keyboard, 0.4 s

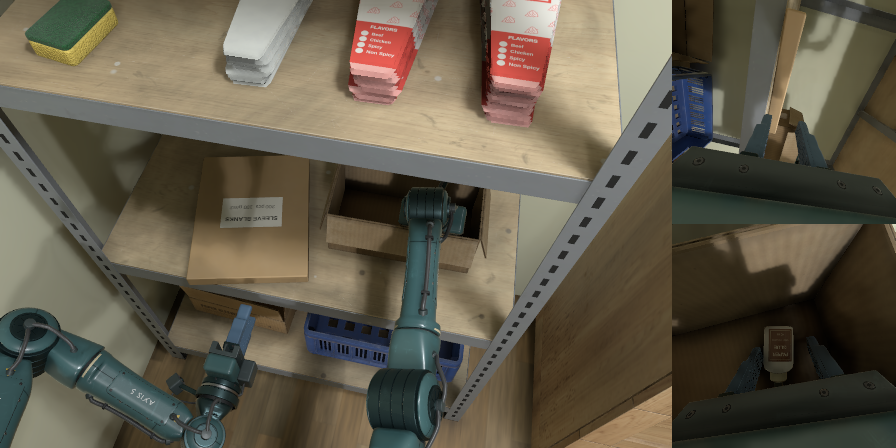R 178 890 565, 23 88 41, 95 -12 -28, 61. L -173 888 373, 23 6 97, 0 -100 6, 34. Camera 922, -2 84 54, 100 2 0

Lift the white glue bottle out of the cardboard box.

R> d4 f1 s1
